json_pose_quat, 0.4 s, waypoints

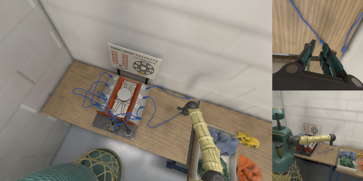R 781 -637 158, 12 -11 -99, 98 -14 13, 24. Base. Camera 350 -243 1303, 40 6 -91, 28 -96 6
{"arm": {"position": [0.781, -0.637, 0.158], "rotation": [0.079, 0.754, 0.652, 0.010], "gripper": 0.024}, "base": [0.000, 0.000, 0.000]}

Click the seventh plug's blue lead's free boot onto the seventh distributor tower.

{"arm": {"position": [0.794, -0.650, 0.146], "rotation": [0.041, 0.581, 0.813, 0.009]}}
